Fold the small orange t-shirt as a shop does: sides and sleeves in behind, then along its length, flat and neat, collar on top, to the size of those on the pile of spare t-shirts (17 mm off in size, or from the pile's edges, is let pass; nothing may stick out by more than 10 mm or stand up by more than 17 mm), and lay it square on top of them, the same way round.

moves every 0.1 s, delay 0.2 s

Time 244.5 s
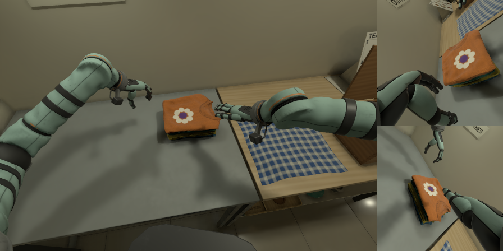C552 R535609334496600506444493582024t547587562i522620581m504628586e615554279 L455609366493600507429500429052t512493605i518428605m503428605e397585293 E508546

L504496511496490497500
L505496513496488497500t500503500i500497500m500497500
L506495515495487496500t500503500
L506495516494486496500t500505500i500496500m500496500
L506495516494486496500t500503500
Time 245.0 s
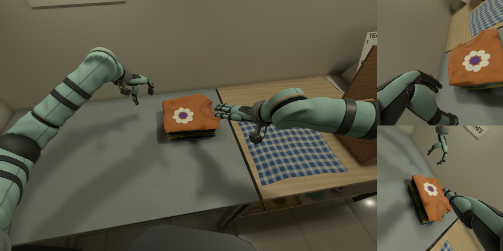C552 R535609334496600506444493582024t547587562i522620581m504628586e615554279 L457608373498600497444497417060t512497605i517424605m503424605e402583298 E508546

L506496516495486496500t500505500i500496500m500495500
L506496516495485496500t500503500m500497500
L505495516494485496500t500504500i500495500m500495500
L506495515494486497500i500497500
L506495515495486497500t500504500i500496500m500495500
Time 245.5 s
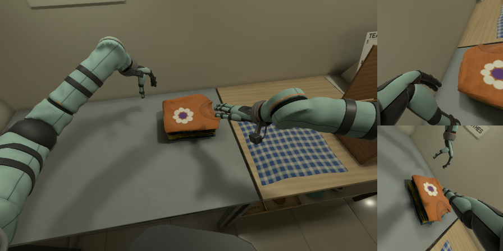C552 R535609334496600506444493582024t547587562i522620581m504628586e615554279 L461606382508599486468489406071t512503605i517419605m503419605e411579305 E508546

L506495515495486496500
L505495515495486496500t501504499i500496499m501496500
L504496514495487497500i500498500
L504496511496489497500t500503499i500497499m500497500
L503496509498491498500i500499500m500499500
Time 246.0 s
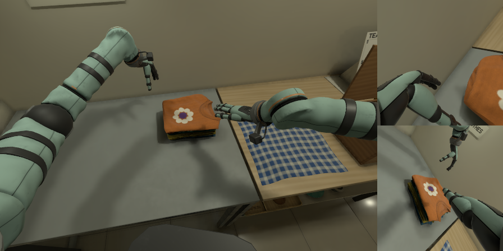C552 R535609334496600506444493582024t547587562i522620581m504628586e615554278 L464605390520596478492479402080t513508604i517413605m504413605e421573312 E508546

L502497506499494499500t500502500i500498500m500498500
L501498503499496499500
L501498500
hold
hold
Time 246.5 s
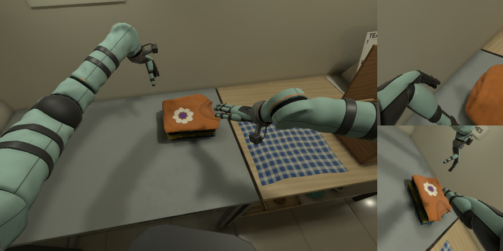C552 R535609334496600506444493582024t547587562i522620581m504628586e615554278 L465604394525594477502476403080t513511603i518412605m504411605e426571314 E508546

hold
hold
hold
hold
hold
